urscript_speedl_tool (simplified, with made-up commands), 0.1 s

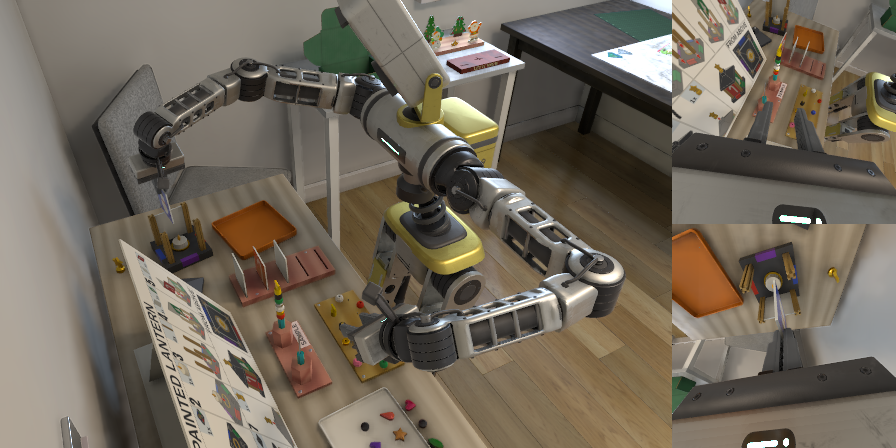R -431 770 1072, -20 93 31, -83 1 -56, 2. L 25 741 620, -48 58 66, 81 0 59, 32. Base. Camera 1003, -1 64 77, 100 1 0

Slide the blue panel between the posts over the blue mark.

right: speedl(in_tool([-0.025, 0.034, 0.020, 0.00, 0.00, 0.00]), a=5)
right: rq_move(255)
left: speedl(in_tool([0.000, 0.000, 0.000, 0.00, 0.00, 0.00]), a=5)
left: rq_move(182)
set_base([0.000, 0.000, 0.00])
